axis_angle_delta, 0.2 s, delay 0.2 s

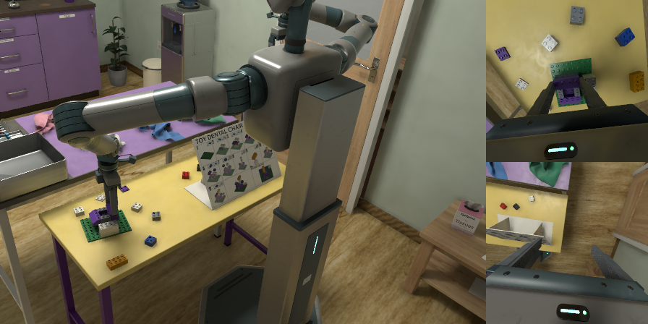R 444 -420 466, 0 0 -100, 0 -100 0, 128. L 434 452 75, 0 0 -100, -97 24 0, 62. Base. Camera -763 1055 1134, 57 -62 -54, -69 -72 9

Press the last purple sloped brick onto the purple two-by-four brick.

right position: 0.1 0.0 0.0
left position: -0.1 -0.2 0.0; rotation: -0.56 -0.79 -0.24 0.1; gripper: 5.2
base: 0.0 0.0 0.0
